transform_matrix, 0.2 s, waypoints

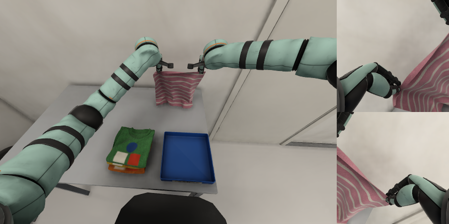R 673 -102 257, 26 0 -97, 97 -1 26, 0, tips 13 37 104, 20 42 106, 4 35 104. L 674 97 258, 26 1 -97, -97 0 -26, 0, tips 13 -33 104, 21 -41 105, 4 -40 105. Base. Camera 126 6 596, 64 6 -77, 8 -100 -1
right matrix: 0.010 0.966 0.257 0.673 1.000 -0.011 0.000 -0.102 0.003 0.257 -0.967 0.257; gripper: 0.000; thumb: 0.013 0.037 0.104; index: 0.020 0.042 0.106; middle: 0.004 0.035 0.104
left matrix: 0.000 -0.967 0.255 0.674 -1.000 0.003 0.008 0.097 -0.009 -0.255 -0.967 0.258; gripper: 0.000; thumb: 0.013 -0.033 0.104; index: 0.021 -0.041 0.105; middle: 0.004 -0.040 0.105
base: 0.000 0.000 0.000

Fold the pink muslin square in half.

right matrix: 0.011 0.966 0.258 0.634 1.000 -0.011 0.001 -0.105 0.004 0.258 -0.966 0.217; thumb: 0.014 0.051 0.099; index: 0.016 0.031 0.101; middle: 0.004 0.034 0.103
left matrix: -0.001 -0.967 0.256 0.635 -1.000 0.003 0.007 0.095 -0.008 -0.256 -0.967 0.217; thumb: 0.014 -0.046 0.099; index: 0.017 -0.031 0.101; middle: 0.004 -0.036 0.103
